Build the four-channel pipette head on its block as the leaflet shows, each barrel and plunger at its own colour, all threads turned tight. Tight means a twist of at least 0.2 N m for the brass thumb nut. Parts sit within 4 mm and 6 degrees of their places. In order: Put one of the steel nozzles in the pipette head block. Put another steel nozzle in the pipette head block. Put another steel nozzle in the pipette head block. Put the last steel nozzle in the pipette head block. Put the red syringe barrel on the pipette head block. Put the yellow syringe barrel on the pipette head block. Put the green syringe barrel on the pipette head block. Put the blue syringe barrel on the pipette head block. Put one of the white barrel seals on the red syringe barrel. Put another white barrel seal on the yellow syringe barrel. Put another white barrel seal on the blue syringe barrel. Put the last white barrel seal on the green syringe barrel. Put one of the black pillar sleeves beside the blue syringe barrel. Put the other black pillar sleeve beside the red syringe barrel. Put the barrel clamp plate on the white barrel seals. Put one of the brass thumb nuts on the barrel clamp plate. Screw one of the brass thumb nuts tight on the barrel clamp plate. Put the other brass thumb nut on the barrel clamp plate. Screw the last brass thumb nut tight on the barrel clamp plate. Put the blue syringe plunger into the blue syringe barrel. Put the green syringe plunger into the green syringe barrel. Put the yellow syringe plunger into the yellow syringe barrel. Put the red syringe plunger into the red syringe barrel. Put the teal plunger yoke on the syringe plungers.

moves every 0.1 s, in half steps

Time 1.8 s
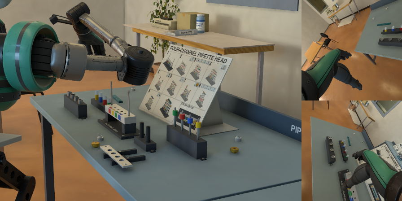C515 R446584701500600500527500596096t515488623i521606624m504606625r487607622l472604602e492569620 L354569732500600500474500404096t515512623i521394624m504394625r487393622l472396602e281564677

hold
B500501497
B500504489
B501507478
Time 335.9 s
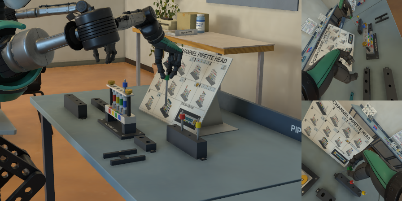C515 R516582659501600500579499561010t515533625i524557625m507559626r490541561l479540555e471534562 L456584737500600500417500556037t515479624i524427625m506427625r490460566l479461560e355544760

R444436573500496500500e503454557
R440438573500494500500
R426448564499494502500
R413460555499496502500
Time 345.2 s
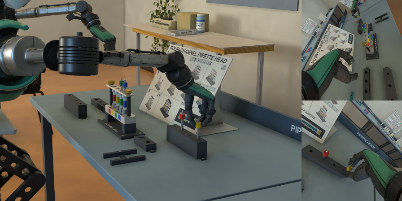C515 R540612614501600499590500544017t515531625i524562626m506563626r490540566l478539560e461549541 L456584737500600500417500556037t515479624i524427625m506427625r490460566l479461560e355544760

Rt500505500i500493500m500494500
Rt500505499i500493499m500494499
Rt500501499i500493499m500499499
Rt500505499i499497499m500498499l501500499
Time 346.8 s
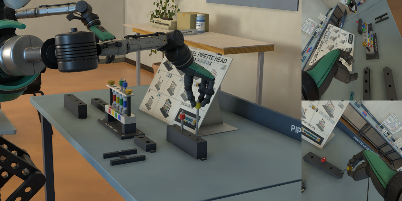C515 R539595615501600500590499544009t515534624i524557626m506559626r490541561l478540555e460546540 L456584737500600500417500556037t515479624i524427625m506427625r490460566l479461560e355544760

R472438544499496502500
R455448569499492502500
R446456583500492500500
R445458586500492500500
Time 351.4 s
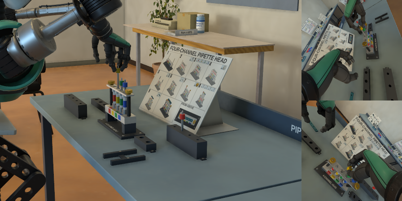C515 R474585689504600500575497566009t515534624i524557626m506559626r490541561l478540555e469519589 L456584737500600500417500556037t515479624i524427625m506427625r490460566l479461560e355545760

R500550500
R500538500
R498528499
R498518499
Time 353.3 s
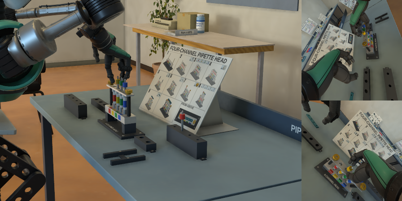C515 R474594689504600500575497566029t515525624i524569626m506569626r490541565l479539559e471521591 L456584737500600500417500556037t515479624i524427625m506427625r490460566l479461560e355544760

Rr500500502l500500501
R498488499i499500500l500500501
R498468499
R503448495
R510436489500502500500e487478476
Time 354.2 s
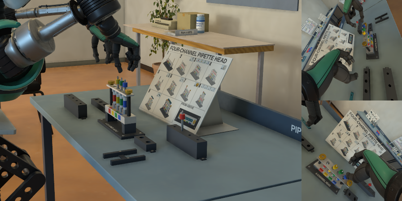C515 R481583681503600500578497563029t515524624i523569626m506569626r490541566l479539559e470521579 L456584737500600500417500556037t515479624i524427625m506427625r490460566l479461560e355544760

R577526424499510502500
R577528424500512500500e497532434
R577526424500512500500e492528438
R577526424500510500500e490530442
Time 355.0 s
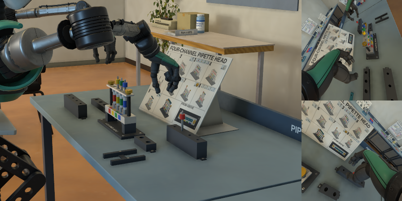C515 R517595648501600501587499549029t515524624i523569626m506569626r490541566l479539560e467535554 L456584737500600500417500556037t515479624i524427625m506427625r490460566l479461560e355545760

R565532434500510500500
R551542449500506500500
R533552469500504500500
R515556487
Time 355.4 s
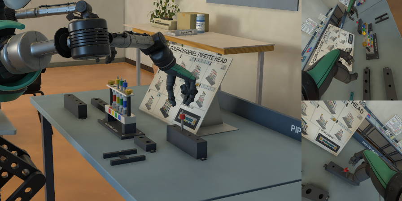C515 R528604637500600500589500545029t515524624i523569626m506569626r490541566l479539560e467541550 L456584737500600500417500556037t515479624i524427625m506427625r490460566l479461560e355545760

R504550497
R500538500
R499524502
hold
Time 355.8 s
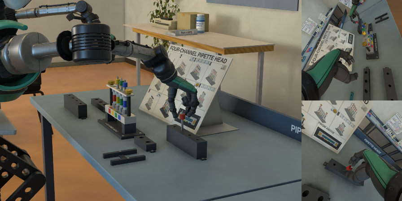C515 R528612636500600500590500544029t515524624i523569626m506569626r490541566l479539560e468543551 L456584737500600500417500556037t515479624i524427625m506427625r490460566l479461560e355545760

hold
hold
R502496501t500503500i500497500m500496500
Rt500505500i500494500m500494500
R502498501t500505500m500494500
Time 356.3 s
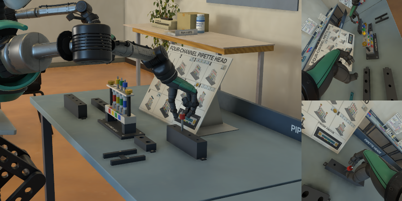C515 R529612637500600500590499544024t515527624i523566626m506566626r490541566l479539560e468543551 L456584737500600500417500556037t515479624i524427625m506427625r490460566l479461560e355545760

Rt500505500i500494500m500494500
R500498500t500504500i500494500m500494500
R500498500t500504500i500494500m500494500
Rt500504500i500494500m500494500
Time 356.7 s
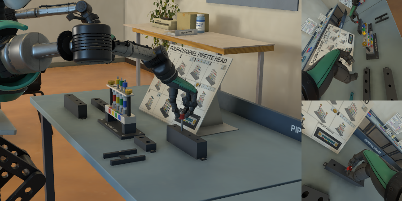C515 R529612637500600500590500544012t515532625i523559626m506559626r490541566l479539560e468543551 L456584737500600500417500556037t515479624i524427625m506427625r490460566l479461560e355545760

Rt500500499m500499500
Rt500505498i500498499m500498498r500500499l500500499
Rt500506498m500498498r500500497l500500498
Rt501507499i500498499m500497499l501500497
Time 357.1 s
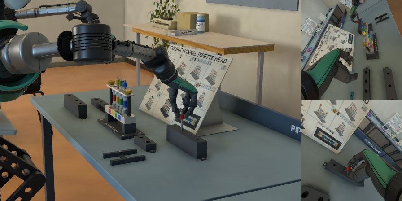C515 R529612637500600500590500544010t515532624i524557626m506557626r490541564l478539559e468543551 L456584737500600500417500556037t515479624i524427625m506427625r490460566l479461560e355545760

Rr500500497
Ri499497499l501501498
hold
hold
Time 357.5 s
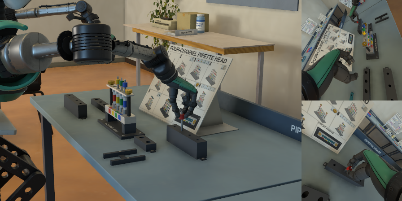C515 R529612637500600500590500544010t515532625i524557626m506557626r490541562l479540556e468543551 L456584737500600500417500556037t515479624i524427625m506427625r490460566l479461560e355545760

R500478500
R498454499
R498436499
R497430501
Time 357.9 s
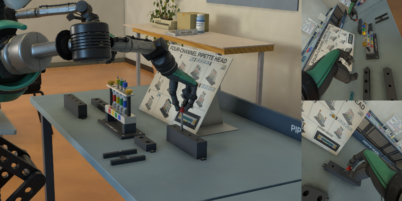C515 R529604637500600501590499544010t515532625i524557626m506557626r490541562l479540556e467542550 L456584737500600500417500556037t515479624i524427625m506427625r490460566l479461560e355545760

R492428507
R483428516500498500500
R462434537500494500500e500472513
R444442555500492500500e504466524
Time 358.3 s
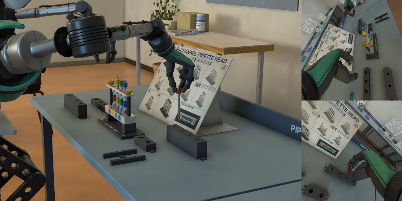C515 R526591639500600501589499545010t515532625i524557626m506557626r490541562l479540556e466538551 L456584737500600500417500556037t515479624i524427625m506427625r490460566l479461560e355544760

R433446570500492500500e507462532
R429450572499492502500e509464540
R427450573499490502500e508462544
R427452571500490500500e506462547
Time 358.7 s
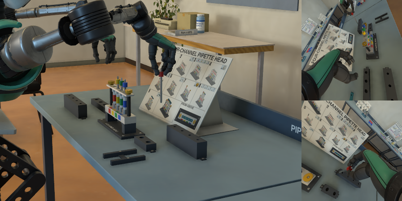C515 R510579655500600500586500551010t515532625i524557626m506557626r490541562l479540556e468530559 L456584737500600500417500556037t515479624i524427625m506427625r490460566l479461560e355544760

R429450572500490500500e504462551
R427450573500490500500e502460555
R427450573500490500500e499460557
R428450574500490500500e495460560
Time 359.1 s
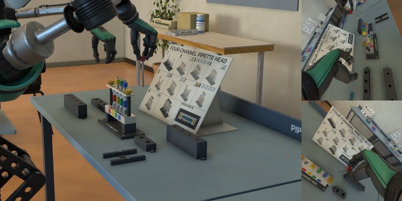C515 R495569670501600500582499557010t515532625i524557626m506557626r490541562l479540556e468521570 L456584737500600500417500556037t515479624i524427625m506427625r490460566l479461560e355544760

R429452572500490500500e494464564
R429452572502490501500e490464566
R430462571502492501500
R431478569500492500500
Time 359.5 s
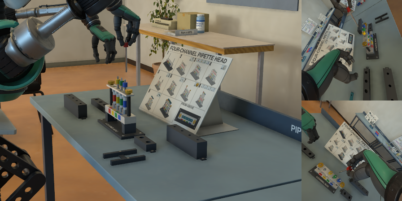C515 R480559686500600501578499562010t515532625i524557626m506557626r490541562l479540556e466514583 L456584737500600500417500556037t515479624i524427625m506427625r490460566l479461560e355544760

R443510557500492500500
R459540542
R477558524e503506526
R489560513502498501500e506510514
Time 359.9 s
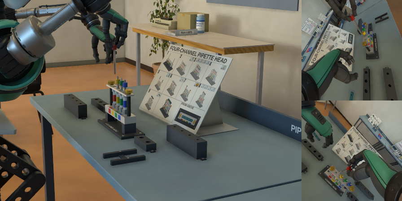C515 R471566695500600500576499565010t515532625i524557626m506557626r490541562l479540556e466513593 L456584737500600500417500556037t515479624i524427625m506427625r490460566l479461560e355544760

R496550503e508512506
R498536499e505508503
R501518498e504506502
Re502502501
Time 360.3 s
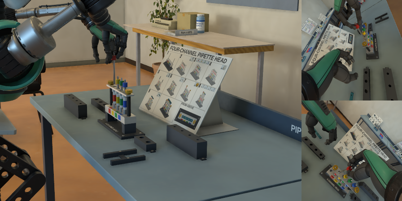C515 R470574696500600501575499566010t515532625i524557626m506557626r490541562l479540556e467515594 L456584737500600500417500556037t515479624i524427625m506427625r490460566l479461560e355544760

hold
hold
hold
hold
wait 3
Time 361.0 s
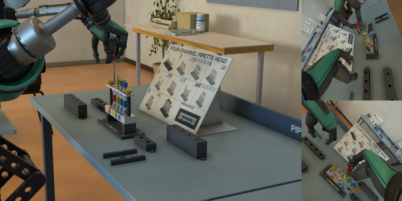C515 R470574696500600501575499566010t515532625i524557626m506557626r490541562l479540556e467515594 L456584737500600500417500556037t515479624i524427625m506427625r490460566l479461560e355544760

R500502500499500497500
R499506502497500496500
R499510502497500496500
R500512500
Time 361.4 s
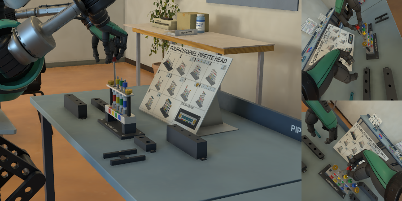C515 R470575696502600500575499566010t515532625i524557626m506557626r490541562l479540556e467515595 L456584737500600500417500556037t515479624i524427625m506427625r490460566l479461560e355544760

R500512500
R500510500
R500506500
hold
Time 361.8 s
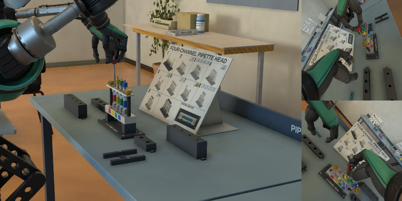C515 R470577696502600500575498566010t515532625i524557626m506557626r490541562l479540556e467516596 L456584737500600500417500556037t515479624i524427625m506427625r490460566l479461560e355544760

hold
hold
hold
R501518498
R501538498
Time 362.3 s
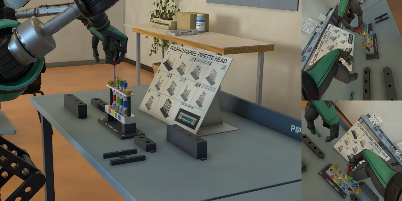C515 R470580696502600500575499566010t515532625i524557626m506557626r490541562l479540556e467516596 L456584737500600500417500556037t515479624i524427625m506427625r490460566l479461560e355544760

R500554500
R499556502e505512513
R500550500
R498538499
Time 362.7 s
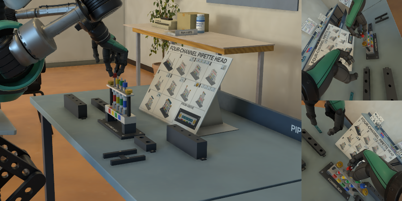C515 R470590696502600500575499566010t515532625i524557626m506557626r490541562l479540556e469519598 L456584737500600500417500556037t515479624i524427625m506427625r490460566l479461560e355545760

R498526499
R500518500
hold
hold
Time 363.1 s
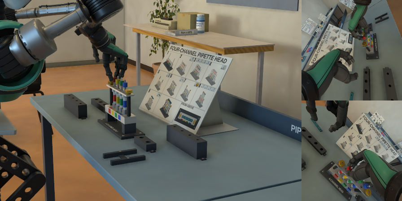C515 R470594696502600500575498566010t515532625i524557626m506557626r490541562l479540556e470521599 L456584737500600500417500556037t515479624i524427625m506427625r490460566l479461560e355545760

hold
Rt500503499i500499500m500498499 Lt500499500i500501500
Rt500501500i500499500m500499500 Lt500490498i500504499m500505499r500500499l500499499
Rt500499500i500501500m500501500 Lt500498500i500501500m500502500r500499500
Rt500498500i500502500m500502500 Lt500494499i500502500m500503499r500500499
Rt500498500i500503500m500503500 Lt501482495i499509498m500509497r500500498l501500498
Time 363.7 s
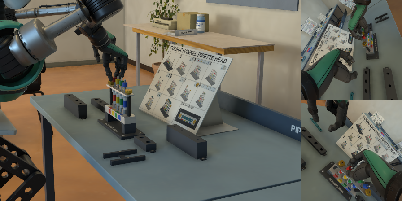C515 R470594696502600500575498566013t515531625i524559626m506559626r490541562l479540556e470521599 L456584737500600500417500556030t515474624i524429625m506430625r490460566l478460559e355545760

Rt500497500i500503500m500503500 Lt500499500i500500501m500501500r500501500l501501501
Rt500493500i500509500m500510500r500500502l500500502 Lt501492498i500504499m500505499r500500499l500500499
Rt500492499i500510499m500511499 Lt499512503i501497501m500495502r500500501l500500501
Rt500495499m500508499r500500502
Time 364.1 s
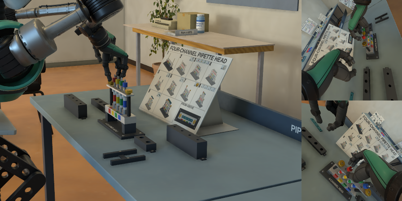C515 R470594696502600500575498566028t515525625i524567626m506568626r490541563l479540557e470521599 L456584737500600500417500556017t516466622i524434624m506435624r490460565l479461558e355545760

Rt500498500i500504500r500500502l500500502 Li500497501
Rr500500502
hold
R499488497l500499501 L501506507500496500500
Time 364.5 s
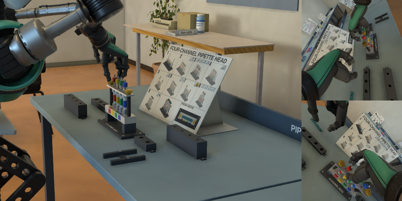C515 R470594696502600500575499566033t515522625i524571626m506571625r490541565l478540559e470521599 L456584737500600500417500556030t515476624i524431625m506431625r490460566l479461559e355545760

R498466499 L504516524500488500500
R503446495500498500500 L507530546500478500500
R509436486498494499500l501500500e492480471 L510544563500470500500e490506502
R520446463500486500500e498490441 L511552572500466500500
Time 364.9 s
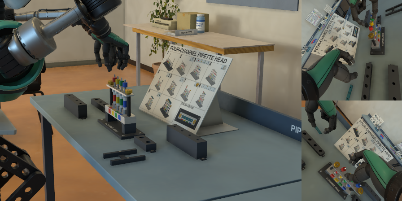C515 R472582694503600499573498568033t515522625i524571626m506571625r490541566l479539560e469518595 L457591748500600500409500541030t515476624i524431625m506431625r490460566l479461559e353546760

R537472433500474500500e507512403 L512556579501462498500
R551498409499466502500e512540379 L512560579503462499500
R558508399499462502500e506554374 L514558580502462501500
R556510398499462502500e495558378 L514556580500460500500
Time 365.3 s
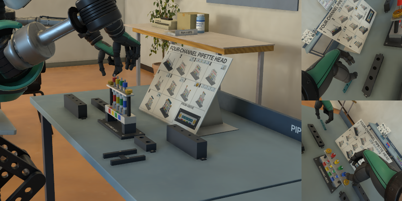C515 R482582675502600500555499584033t515522625i524571626m506571625r490541566l479539560e470524572 L460604765499600500401499515030t515476624i524431625m506431625r490460566l479461559e353548761

R555508400499462502500e485560388 L513556582501460498500
R554508402499460502500e479562401 L513556584503462499500
R557510401500460500500e474558416 L513558582503462499500
R557510401500462500500 L513556578501462498500
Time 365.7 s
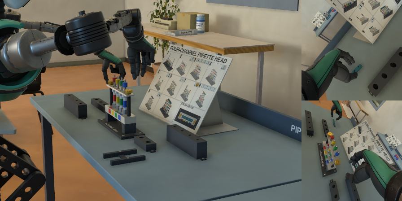C515 R494584655501600501530499595033t515522625i524571626m506571625r490541566l479539560e466537551 L462616782500600500401500487030t515476624i524431625m506431625r490460566l479461559e358550761

R555510405497462501500 L513554573501464498500
R547506418497466501500 L511544563502470501500
R535504437500474500500 L509532546502478501500
R521502461500484500500 L505518527501486498500
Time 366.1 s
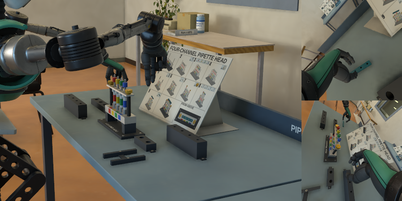C515 R503585639500600500509500600033t515522625i524571626m506571625r490541566l479539560e462545542 L464624794499600500405499467030t515476624i524431625m506431625r490460566l479461559e364552761

R511502483
R502500496498498499500
hold
hold
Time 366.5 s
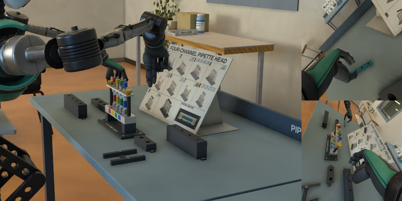C515 R504586638500600500507500600033t515522625i524571626m506571625r490541566l479539560e462545542 L464624794500600500406500466030t515476624i524431625m506431625r490460566l479461559e365552761

hold
L501518498
L502538496
L502546496
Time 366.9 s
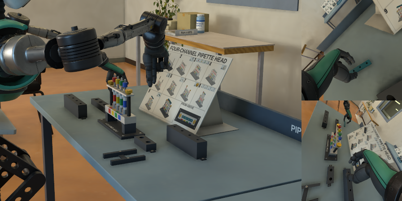C515 R504586638500600500507500600033t515522625i524571626m506571625r490541566l479539560e462545542 L464630794500600500406500466030t515476624i524431625m506431625r490460566l479461559e366553761

L501540498e516506499
L501530498e510502498
L501518498
L498510499
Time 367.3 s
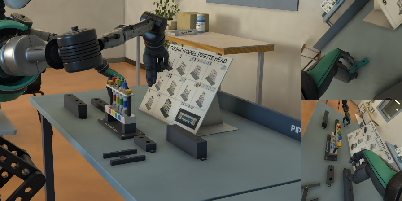C515 R504586638500600500507500600033t515522625i524571626m506571625r490541566l479539560e462545542 L465635794500600500406500466030t515476624i524431625m506431625r490460566l479461559e368555761

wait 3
L499504502
L499506502
hold
L500506500
hold
hold
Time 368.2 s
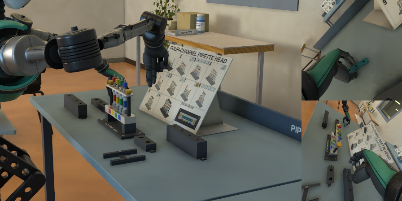C515 R504586638500600500507500600033t515522625i524571626m506571625r490541566l479539560e462545542 L465635794500600500406500466030t515476624i524431625m506431625r490460566l479461559e368555761

L497504501t500497500i500503500m500502500
L497502501t500494500i500505500m500505500
L497500501i500505500
Lt500495500i500505500m500505500
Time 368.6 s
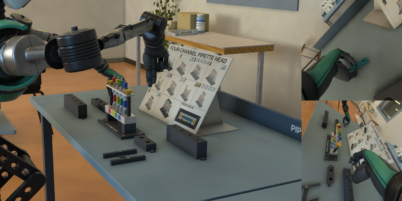C515 R504586638500600500507500600033t515522625i524571626m506571625r490541566l479539560e462545542 L464635794500600500406500466021t515472625i524436625m506435625r490460566l479461559e368555761

Lt500495500i500505500m500505500
Lt500495500i500505500m500505500
Lt500495500i500505500m500505500
Lt500497499i500501499m500501499
Lt500494498i499502499m500501499r500500499l500500499
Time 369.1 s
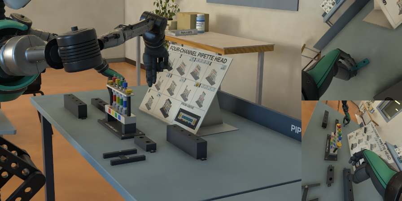C515 R504586638500600500507500600033t515522625i524571626m506571625r490541566l479539560e462545542 L464635794500600500406500466015t515470625i524440625m507439625r490460566l479461559e368555761

Lr500500497l500500498
Lt501493498i500503499m500503499l501500497
Lt501494499r500500497
hold
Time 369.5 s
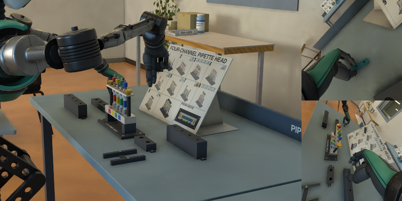C515 R504586638500600500507500600033t515522625i524571626m506571625r490541566l479539560e462545542 L464635794500600500406500466015t515469624i524440625m507439625r490460563l479461556e368555761

Lr500499498l500499499
hold
hold
L500480500
L500458496
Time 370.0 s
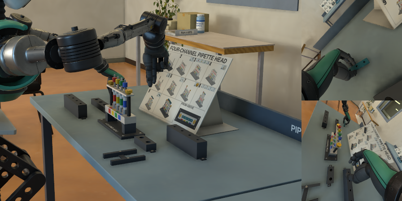C515 R504586638500600500507500600033t515522625i524571626m506571625r490541566l479539560e462545542 L464634794500600500406500466015t515469625i524440625m507439625r490459561l479460555e367555761

L503438475
L503436448
L506440423500498500500
L508450406500496500500
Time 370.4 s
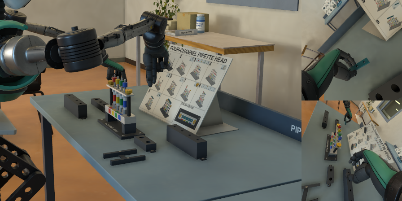C515 R504586638500600500507500600033t515522625i524571626m506571625r490541566l479539560e462545542 L465622784501600501406501466015t515469625i524440625m507439625r490459561l479460555e362550761

L509454400
L509454400499498502500
L509454400499498502500
L509454400500496500500
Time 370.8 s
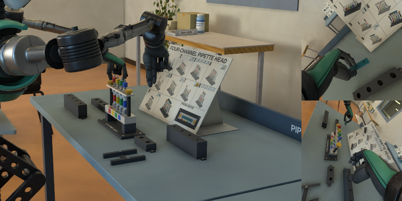C515 R504586638500600500507500600033t515522625i524571626m506571625r490541566l479539560e462545542 L467612763500600501407501464015t515469625i524440625m507439625r490459561l479460555e361547761

L507456399
L508454397
L508454397499498502500
L509454400499496502500e542466487
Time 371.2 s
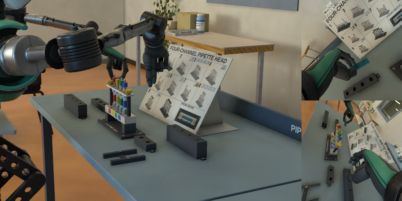C515 R504586638500600500507501600033t515522625i524571626m506571625r490541566l479539560e462545542 L469603742500600501408501462015t515469625i524440625m507439625r490459561l479460555e366543760

L509454400e546460483
L509456400500498500500
L509456400500498500500
L509454400500496500500
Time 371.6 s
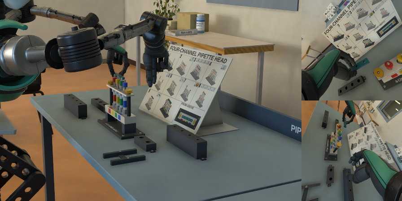C515 R504586638500600499507501600033t515522625i524571626m506571625r490541566l479539560e462545542 L471593721500600501408501460015t515469625i524440625m507439625r490459561l479460555e376535756

L509454400e557458465
L509454400497498501500e555456460
L509454400498498499500e556458454
L508458402500498500500e556462449
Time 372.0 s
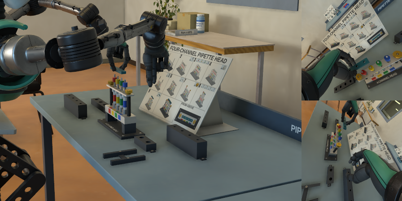C515 R504586638500600499507501600033t515522625i524571626m506571625r490541566l479539560e462545542 L474584700501600501409501458015t515469625i524440625m507439625r490459561l479460555e388527747

L508476415500498500500
L506498434
L502516463
L500522487
